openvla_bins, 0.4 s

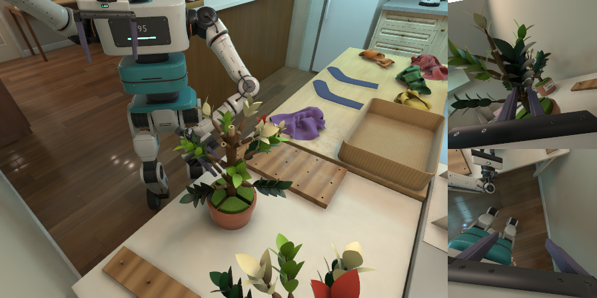R -358 -300 774, -16 70 69, -88 22 -42, 128. L -20 60 736, 45 39 -80, -75 65 -10, 25. Base. Camera 694, -2 -76 -65

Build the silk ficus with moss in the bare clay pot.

128 128 128 128 128 128 255 121 123 143 129 129 130 49 128 128 128
